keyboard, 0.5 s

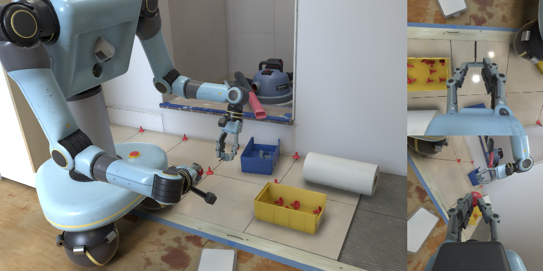R -64 543 971, 25 34 91, 49 -85 19, 10. L 36 628 1229, -25 93 -25, -85 -9 53, 32. Camera 888, -3 40 92, 100 7 0

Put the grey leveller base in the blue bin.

R> d6 r9 w15 i9 e2 j2 x3 L> d48 f28 w104 i8 e7 l9 x12
